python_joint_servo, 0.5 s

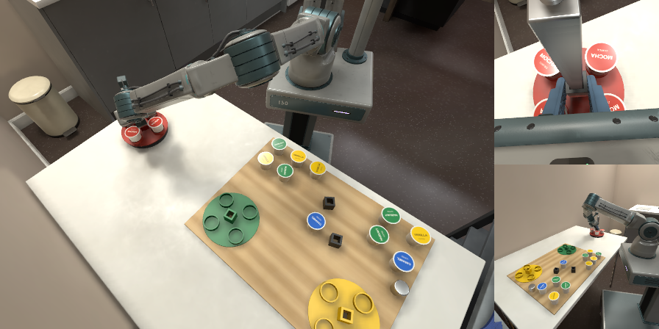R joints 13 68 -58 86 17 43 78, 353 -530 84, -46 -45 -76, -70 71 0, 27. Torso joints 483. Base. Camera 862 5 743, -52 -16 -84, -26 97 -3
arm.servo_j([0.234, 1.193, -1.008, 1.506, 0.300, 0.749, 1.363])
arm.gripper.move(0.027)
torso.move(0.483)
base.move(0.000, 0.000, 0.000)

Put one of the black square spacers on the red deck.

arm.servo_j([0.239, 1.203, -1.000, 1.505, 0.306, 0.739, 1.367])
arm.gripper.move(0.040)
